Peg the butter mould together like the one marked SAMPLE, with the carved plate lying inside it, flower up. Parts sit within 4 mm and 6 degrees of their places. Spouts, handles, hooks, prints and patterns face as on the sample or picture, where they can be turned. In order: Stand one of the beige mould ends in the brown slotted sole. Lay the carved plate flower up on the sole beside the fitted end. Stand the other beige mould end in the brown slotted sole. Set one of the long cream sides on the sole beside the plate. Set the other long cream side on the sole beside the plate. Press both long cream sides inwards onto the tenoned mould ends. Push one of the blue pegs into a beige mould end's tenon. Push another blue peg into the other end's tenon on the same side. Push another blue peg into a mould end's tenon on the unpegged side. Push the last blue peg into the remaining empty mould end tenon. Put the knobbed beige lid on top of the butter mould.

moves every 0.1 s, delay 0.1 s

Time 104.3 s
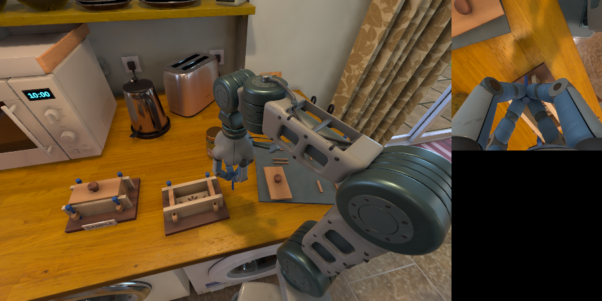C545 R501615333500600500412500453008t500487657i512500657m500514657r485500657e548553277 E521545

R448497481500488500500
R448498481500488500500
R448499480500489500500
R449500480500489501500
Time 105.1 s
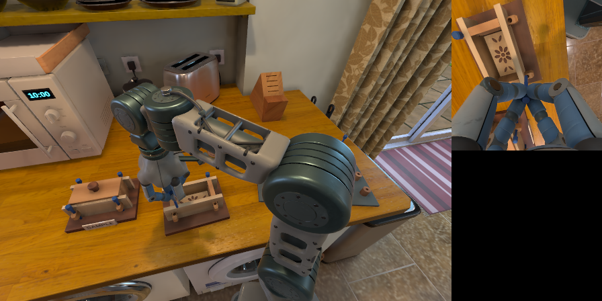C545 R461616318500600500430500429008t500487657i512500657m500514657r485500657e525554283 E521545

hold
R500502500500499500500
hold
hold
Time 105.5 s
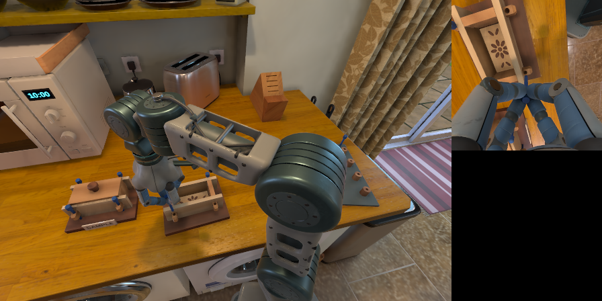C545 R458618317500600500431500428008t500487657i512500657m500514657r485500657e522554283 E521545

hold
R500505500
R500511500
R500513501
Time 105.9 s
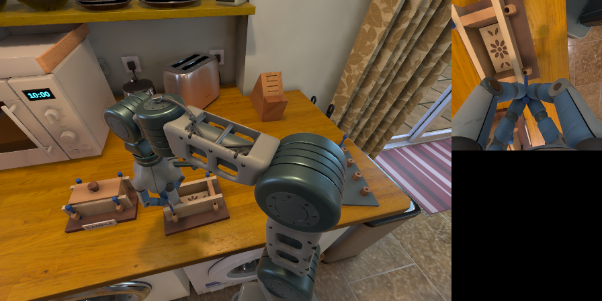C545 R458619317500600500431500428008t500487657i512500657m500514657r485500657e522554283 E521545

R500512501
R499511501
R500510500
R500510501
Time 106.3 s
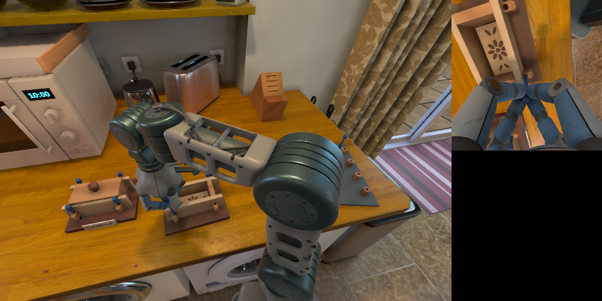C545 R458624317500600500431500428008t500487657i512500657m500514657r485500657e522554284 E521545

R500509501
R500507500
hold
hold
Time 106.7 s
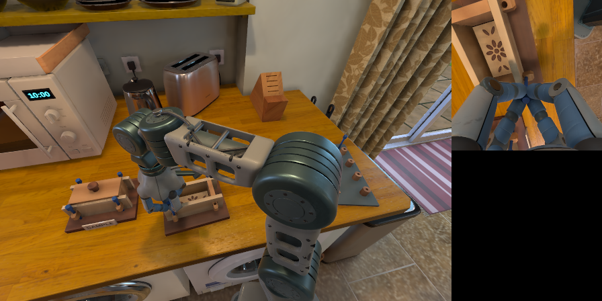C545 R458627317500600500431500428008t500487656i512500657m500514657r485500657e522554284 E521545

Rt500521487i467501474m499466474r534501475
hold
R501504500
R502509500
R502513500
R501516500
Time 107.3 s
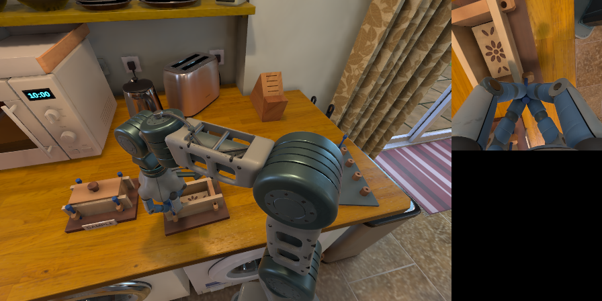C545 R458629317500600500431500428007t500487657i512500657m500513657r485500657e522554284 E521545

R500517500i467501475m499466475r534501475
R501518500
R501514500
R501508500t500523485r533500476
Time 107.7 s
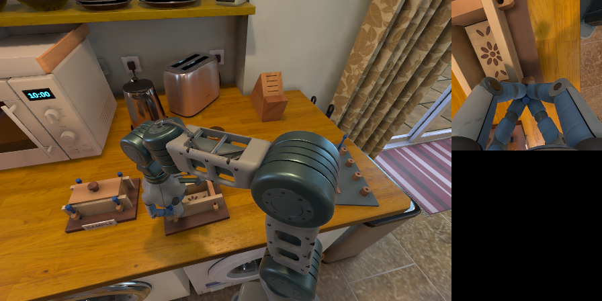C545 R459635318500600500431500428007t500487656i512500657m500513657r485500656e521555285 E521545

R500507500
R500504501
R500503501
hold
